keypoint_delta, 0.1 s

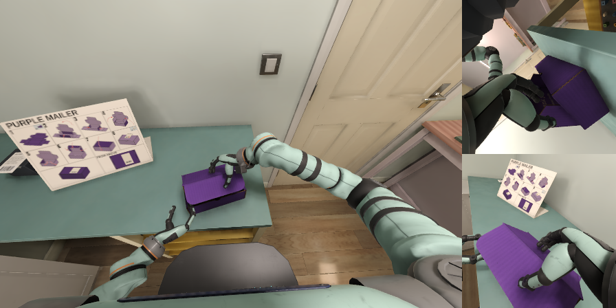R -42 453 269, -38 85 -36, -64 4 77, 64, tips 13 1 104, 18 78 105, 4 77 105. L -165 524 190, -5 14 99, -100 0 -5, 41, tips 13 -10 104, 18 -66 106, 4 -63 105. Base. Head -3 49. Camera 623, 0 77 64, 100 0 0

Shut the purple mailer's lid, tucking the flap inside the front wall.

R499500500498501504503500497t500500500i500500500m500500500 L458494491466502497531502501t500517499i500483500m499479499 B500500500
